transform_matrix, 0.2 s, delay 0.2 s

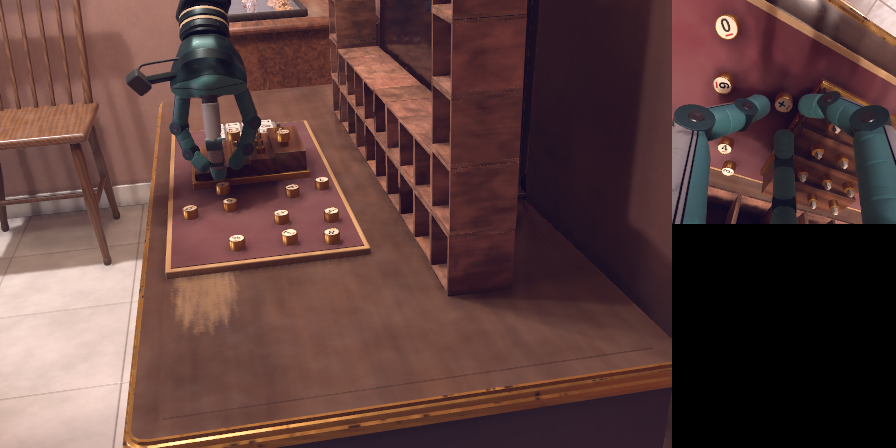R 278 -232 812, 0 0 -100, 82 57 0, 29, tips 0 -22 152, 20 11 153, -20 11 152. Base. Camera -482 -825 1143, 80 45 -41, 47 -88 -5
matrix: -0.569 0.823 -0.002 0.278 0.823 0.569 -0.001 -0.232 0.000 -0.002 -1.000 0.812; gripper: 0.029; thumb: 0.000 -0.022 0.152; index: 0.020 0.011 0.153; middle: -0.020 0.011 0.152
base: 0.000 0.000 0.000

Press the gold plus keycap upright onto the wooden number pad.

matrix: -0.567 0.824 -0.001 0.279 0.824 0.567 -0.002 -0.234 -0.001 -0.002 -1.000 0.792; gripper: 0.019; thumb: 0.000 -0.020 0.152; index: 0.016 0.010 0.151; middle: -0.017 0.010 0.151
